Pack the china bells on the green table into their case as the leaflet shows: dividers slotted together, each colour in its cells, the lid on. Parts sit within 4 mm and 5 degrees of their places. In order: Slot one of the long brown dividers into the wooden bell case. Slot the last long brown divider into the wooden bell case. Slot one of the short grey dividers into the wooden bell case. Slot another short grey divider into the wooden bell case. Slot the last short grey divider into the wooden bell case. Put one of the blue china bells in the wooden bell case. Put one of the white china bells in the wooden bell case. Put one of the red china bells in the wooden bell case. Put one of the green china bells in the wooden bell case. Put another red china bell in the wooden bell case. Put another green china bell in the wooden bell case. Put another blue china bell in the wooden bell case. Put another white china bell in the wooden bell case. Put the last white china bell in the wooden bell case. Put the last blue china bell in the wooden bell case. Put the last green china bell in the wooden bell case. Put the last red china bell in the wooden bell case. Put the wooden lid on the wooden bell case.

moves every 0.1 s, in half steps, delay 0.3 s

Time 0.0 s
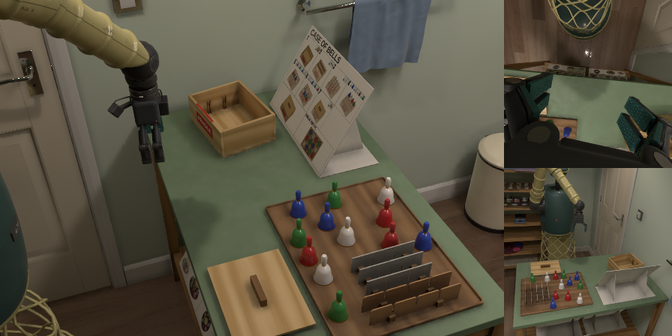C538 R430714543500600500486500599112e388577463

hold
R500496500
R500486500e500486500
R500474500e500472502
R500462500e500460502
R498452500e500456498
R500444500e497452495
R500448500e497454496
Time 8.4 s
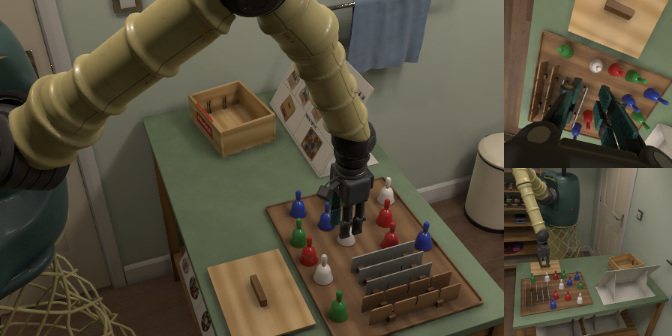C538 R541733491500600500464499593030e494574446

R552520456e515536472
R533512473500502498500e509522486
R516502488500502498500
R502498498500502498497
hold
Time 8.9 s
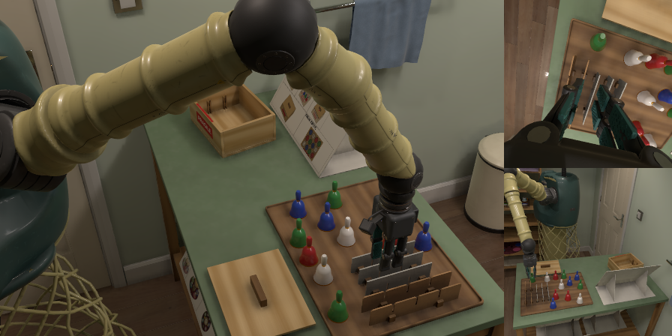C538 R560741474499600500469500595026e500588433

R498498502
hold
hold
hold
hold
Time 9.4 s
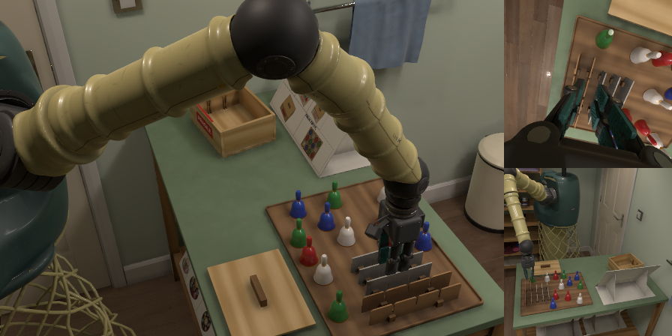C538 R562741473500600500470500595023e501589432

hold
hold
R498498502
hold
hold
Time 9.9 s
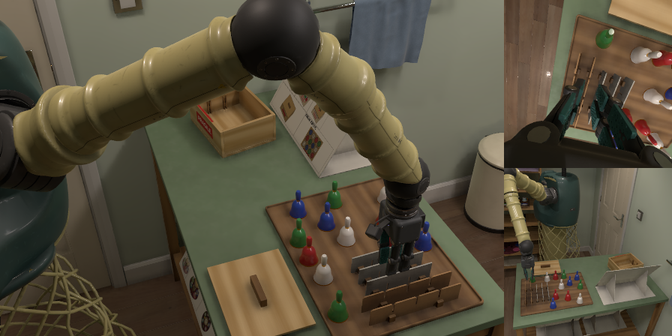C538 R562741473500600500470500595023e501589432

hold
hold
hold
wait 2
R498518502
R500542502500498500500
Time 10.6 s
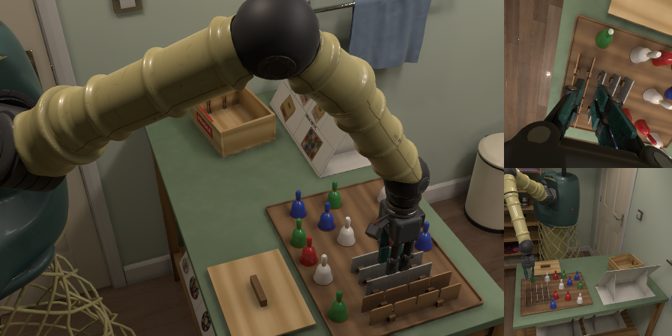C538 R562741473500600500470500595023e501588432

R502570502
R504586501500498500500
R502584502e534560515
R498568502
R498542500
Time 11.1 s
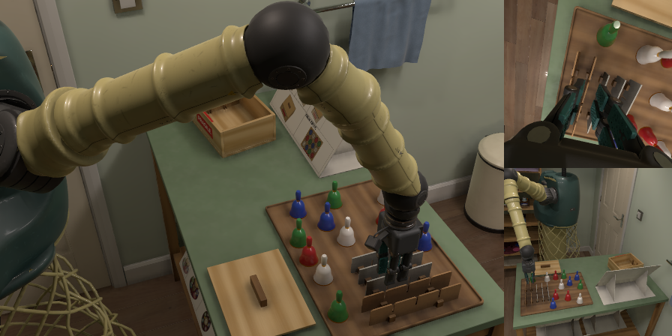C538 R563752473500600500469500595023e505594435

R496522501
hold
hold
hold
R500500500500500500477
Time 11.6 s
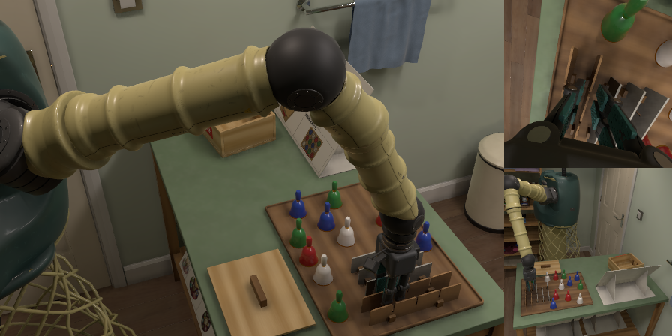C538 R563766473500600500468500595023e511605439

hold
hold
hold
R498498500
hold
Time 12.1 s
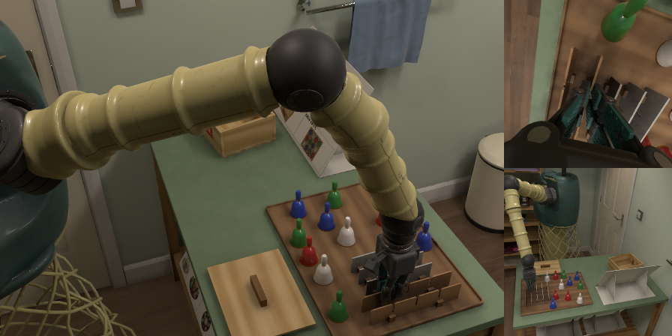C538 R563766473500600500468500595002e511606439

hold
R498476500
R498452500
R498420502
R494400509500498500500e463436477
R486396530500490500500e460434486
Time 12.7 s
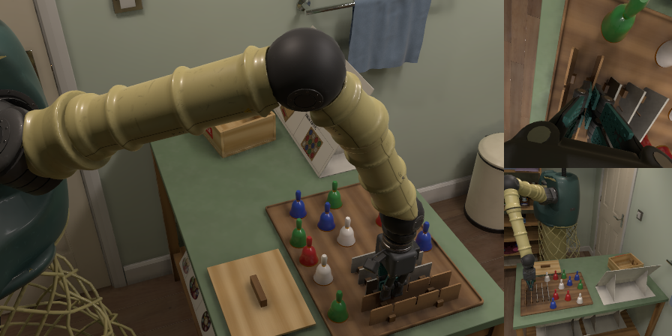C538 R563765473500600500468500595002e510604438

R476410550498484500500e466440505
R467434574498478500500
R460458592500472500500
R454480602500468500500
R452490604502468500500e501488555
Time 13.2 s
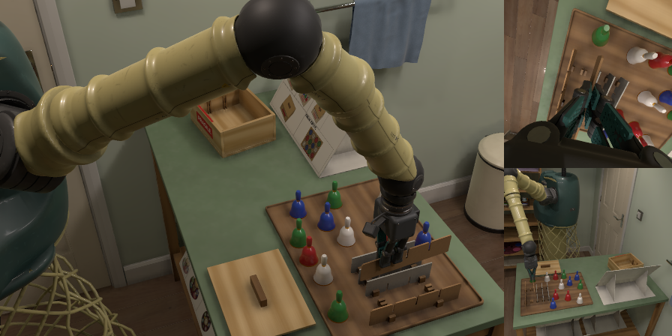C538 R560741479501600500462500593002e501588435

R452496604502468500500e505494554
R452498602502468500500e504496556
R450500602502468500500e504500560
R452498604502468500500e502502559
R452498604502468500500e503502561
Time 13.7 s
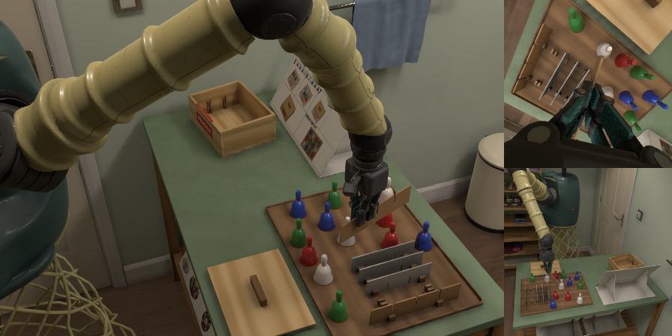C538 R547735508501600500435501576002e500581454

R452500602502468500500e503504561
R452500602504470499500e501506561
R452498602504468499500e499508562
R452498602502468500500e498510560
R452498602502468500500e500514559
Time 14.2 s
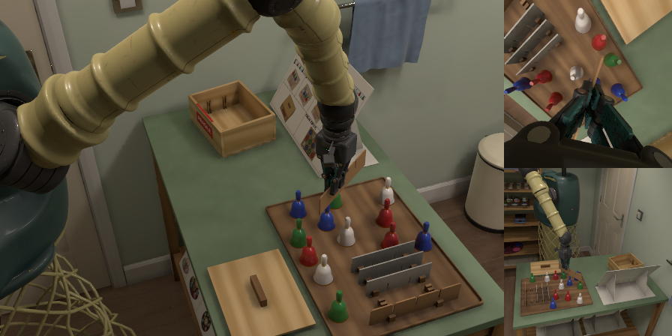C538 R536735533502600501417501556002e500582468

R452500604502468500500
R454500602502470500500
R452498602502470502500
R452498602504468501500e499524553
R454498602504468499500e499528555
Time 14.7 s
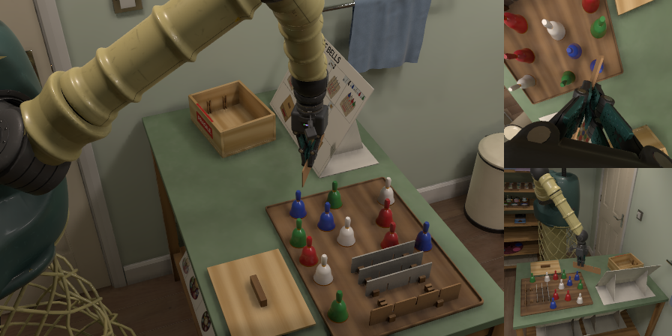C538 R523735560502600503404501529002e500585486

R454500602502468500500
R452500602502468500500
R452500602504468499500
R452498602504468501500e492534559
R452498600502470502500e493540557
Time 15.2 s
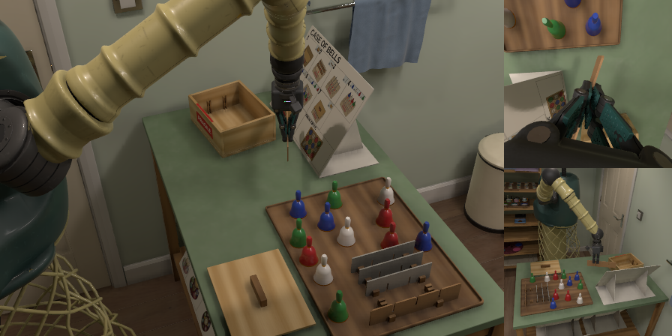C538 R510735588500600504400500500002e498591503

R455500599502470500500e488540560
R454502602502470500500
R452504602502474502500
R453506600502478502500
R459512586502486500500e476540562
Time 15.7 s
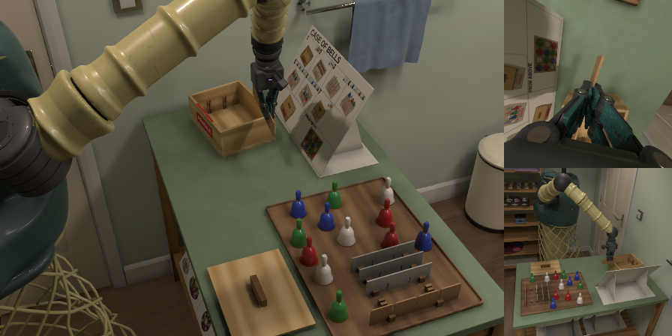C538 R498735615498600505404500470002e495600521

R467512568502494500500
R479510545
R490504522
R497502507502500500500
hold
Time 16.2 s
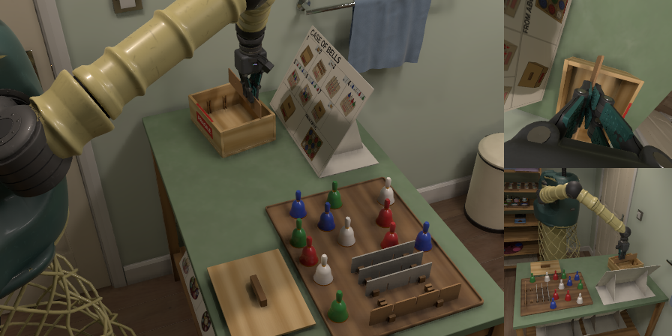C538 R486738640496600505411499455002e489611538

hold
hold
hold
hold
hold
hold
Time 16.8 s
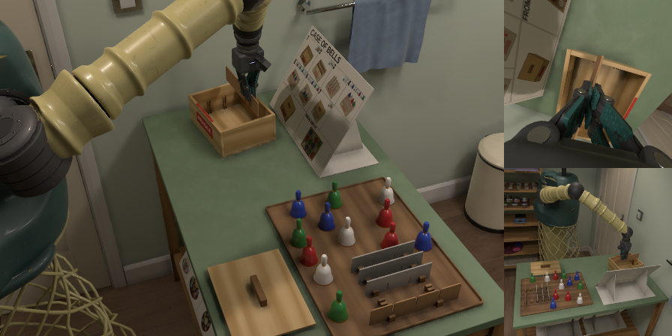C538 R485738643497600506411500454002e488613540

hold
R500500498
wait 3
R492508512500498500500
R484514520
R482514520500498498500
R489508515
R495512505
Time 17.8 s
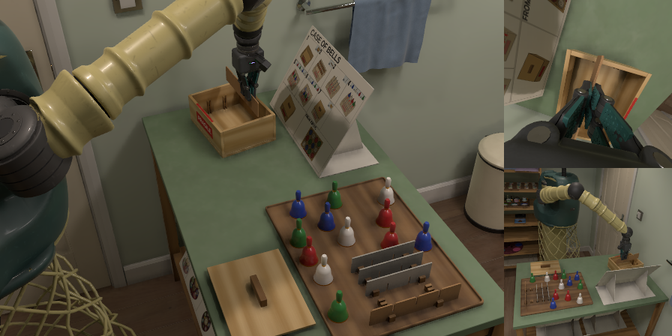C538 R484740644496600506411500454002e487614542

R500516498
R503514495
R503510493
R501510496496498499500
R500512498493500497500
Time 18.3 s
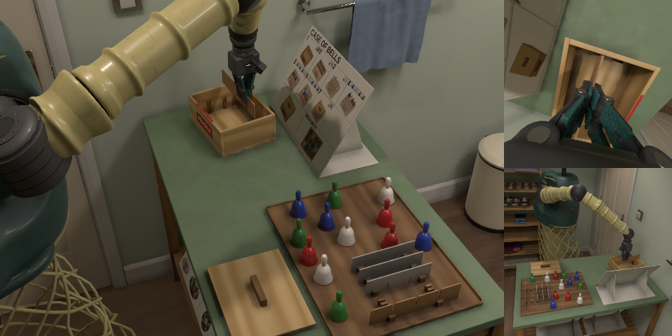C538 R482743646497600506412500453002e485616545

R498522502493500495500
R498532502493500495500e490526520
R498536502495500497500
R498540502
R498542502
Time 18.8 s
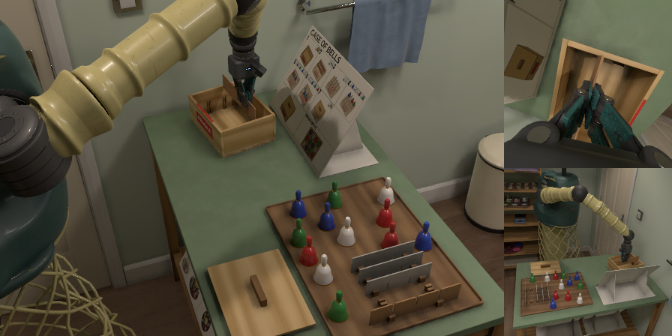C538 R482747646499600502412500453002e484618547

R498544500
R498546498
R500542500
R500530500
R500518500
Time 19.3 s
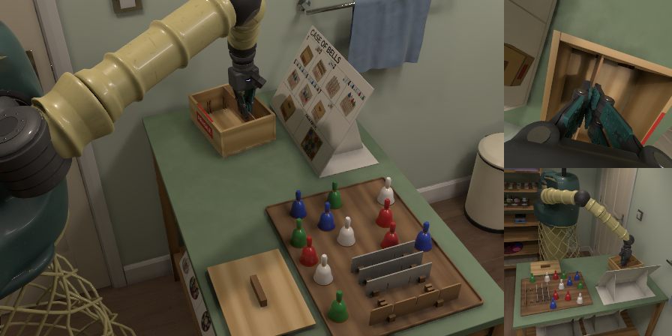C538 R482758646500600500412500453002e483626551

R500508500
hold
hold
R500504500500500500518
hold
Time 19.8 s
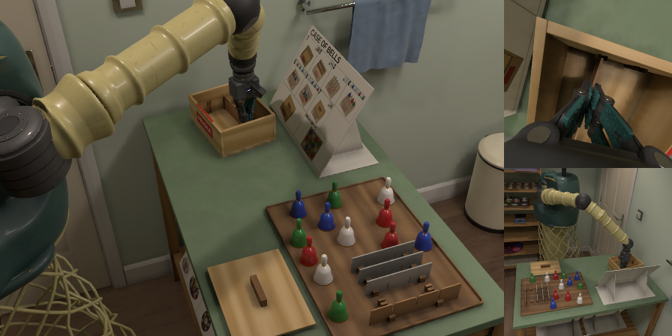C538 R482765647500600500412500453002e482631553

hold
R500498498
hold
hold
hold
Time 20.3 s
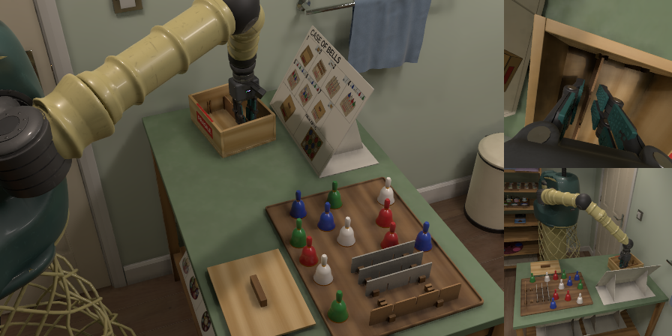C538 R482765647500600500412500453024e482631554

R500478500
R500454500e507474486
R500424500
R500408498
R504412489500504500500
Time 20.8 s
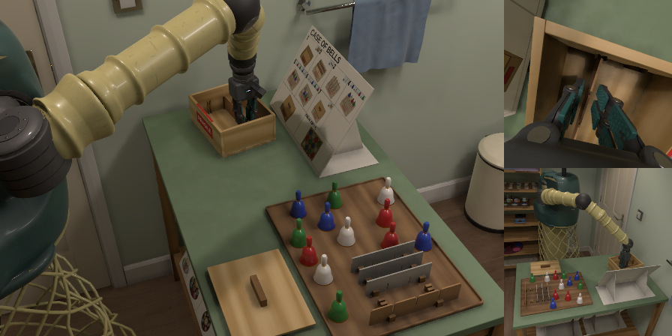C538 R482764646500600500412500453024e482630553

R511432473498508502500
R527458443498516502500
R542476416500522500500e532448436
R547486400500526500500e536452429
R544492399498528500500e531458432
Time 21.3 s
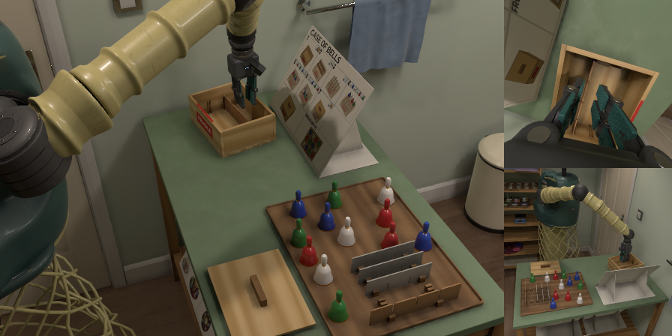C538 R483743644500600500410501455024e483615546

R545498401498528500500
R547500400498528500500
R547500400498528500500
R547500400498526500500e523472434
R547500400500526500500
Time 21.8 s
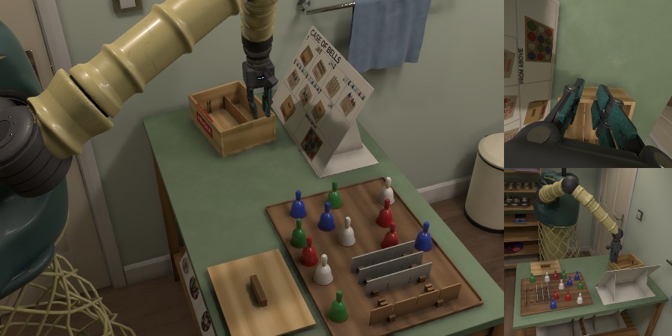C538 R495740618500600500402501478024e491602529

R547498400500528500500
R544500399498528500500
R545500401498528500500e517480433
R547500400498526500500
R546500398498526500500
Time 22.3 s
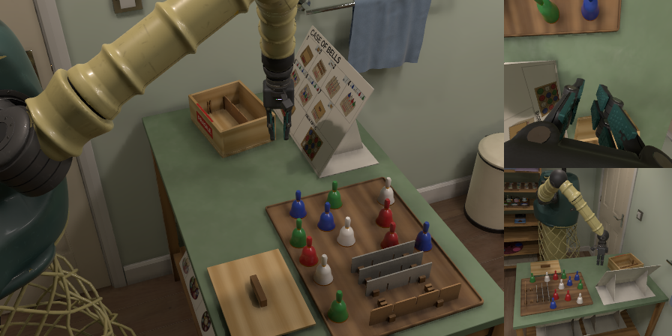C538 R508740591500600501400500504024e496593511

R547498400498528500500
R545498403500528500500e510486432
R545498401500528500500e510488429
R546500398498528500500e506490431
R547500400498526500500e504492434
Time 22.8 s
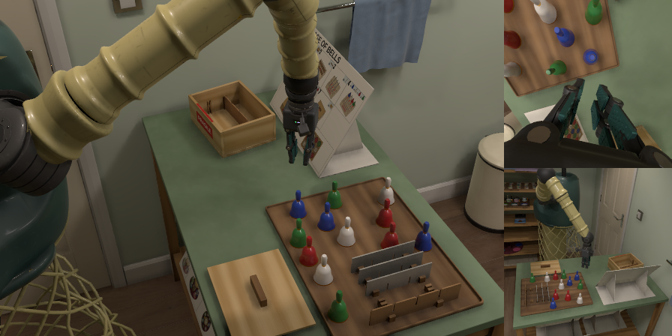C538 R520740564500600500404500529024e500587492

R547500400498526498500e504492432
R545498401498528498500
R544498399498528500500
R545500401500526500500
R547500400500526498500e500500433
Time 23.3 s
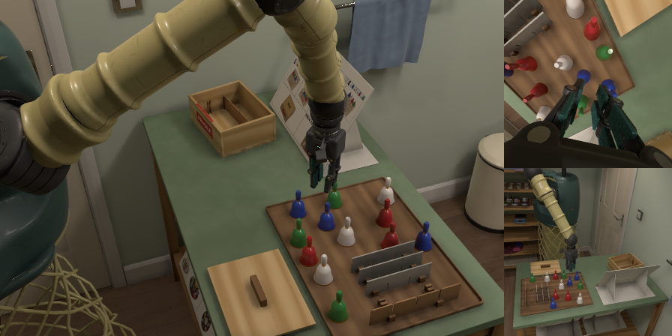C538 R534740534500600500416500555024e502584469

R547500400498528498500e498502433
R547498400498528500500
R545498401498528500500
R545498401498528500500
R545500401498528498500e495510438
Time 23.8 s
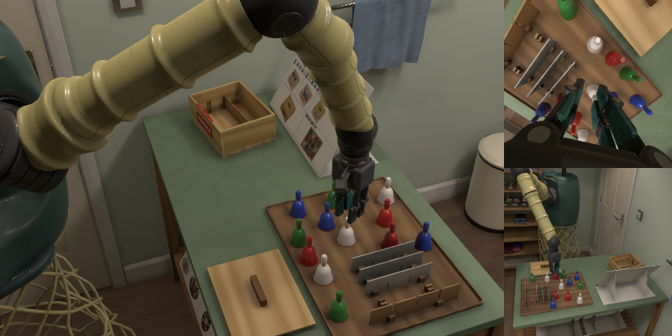C538 R545740509500600501431500573024e502585453

R547502400500528498500e495514438
R545510401500526500500e497518446
R543520405498524500500e503524454
R533532424498520498500e508530468
R524538448498516498500
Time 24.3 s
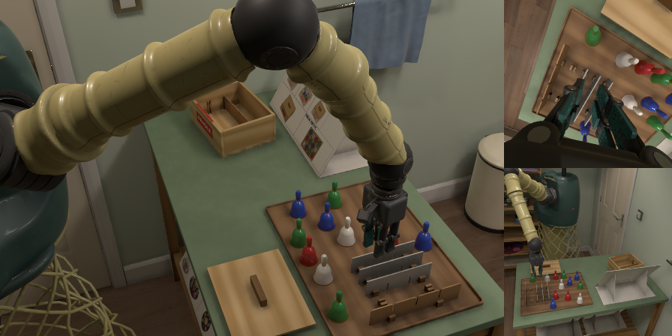C538 R558740482500600501453499588024e501587434

R511532473
R503520493
R498508500
hold
hold
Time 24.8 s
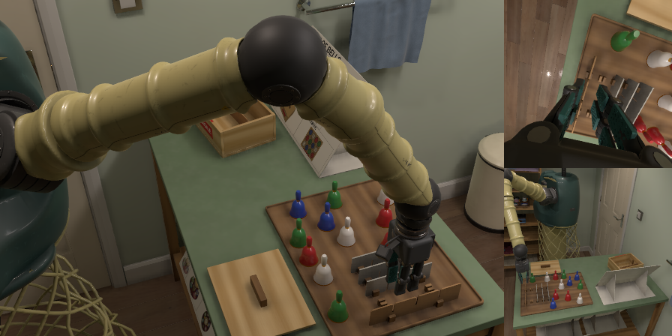C538 R566749464500600500468500595024e503596427

hold
hold
hold
hold
hold
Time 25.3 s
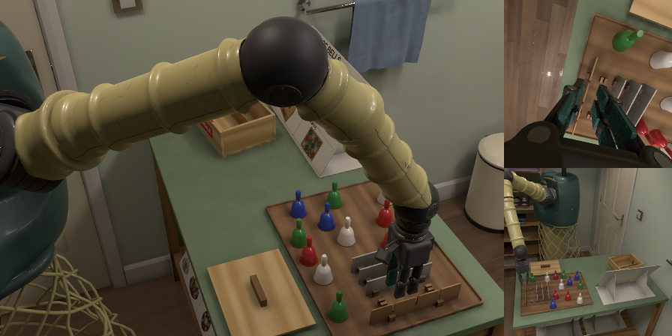C538 R566749464500600500468500595024e503596427

R500498502
R500506502
R498520500
R498538500
R498556500
R498560500
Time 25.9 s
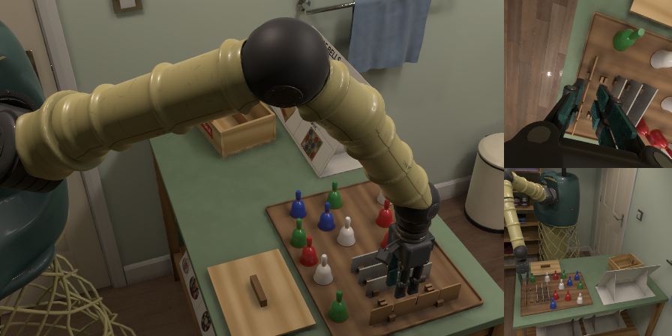C538 R566751464500600499468500595024e504597428

R500548500
R498532500e512526498
R496518501e505514495
R498506500e502506498
Re500502500
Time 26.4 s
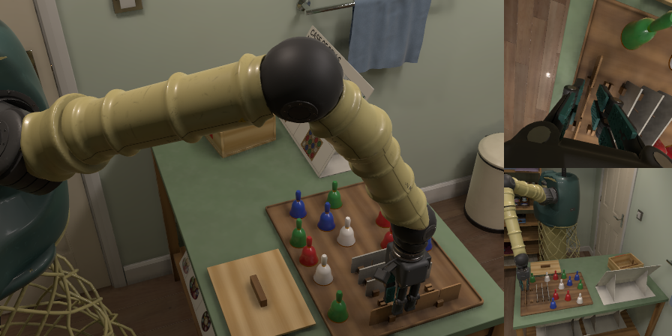C538 R566764464500600499468501595024e509605431

hold
hold
R498498500500500500476
hold
hold
hold
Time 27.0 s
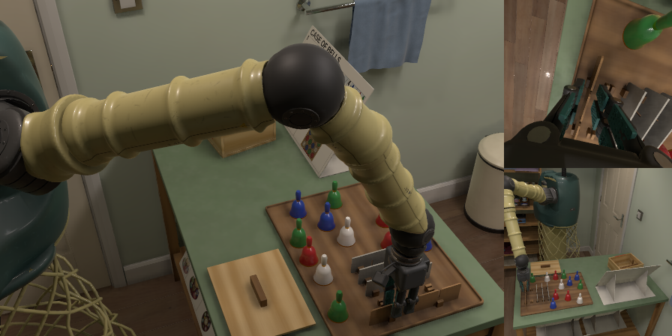C538 R566766464500600500468500595024e510607431

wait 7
R498498502
hold
hold
hold
R498478500
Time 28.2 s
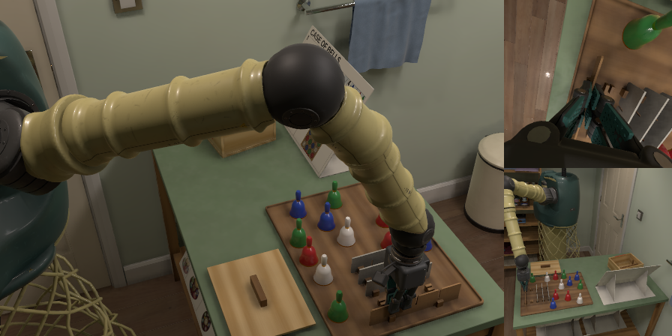C538 R566766464500600500468500595002e510607431

R498454500
R498422502
R495404507
R483400528500492500500e463434489
R470414551500484500500e467440501
R460438574500478500500e478452523
